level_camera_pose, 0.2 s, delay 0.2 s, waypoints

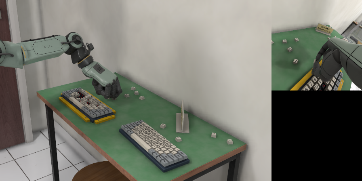R -104 610 1299, 8 98 16, 88 1 -48, 2, tips 22 41 129, 24 70 130, 8 53 79, -13 50 70. Base. Camera 650, 0 41 91, 100 -1 0
R474652575508598516588501452002t500500500i500500500m500500500r500500500 B500500500

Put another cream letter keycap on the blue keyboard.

R468652570512599511569500428000t500503499i500498498r500500501
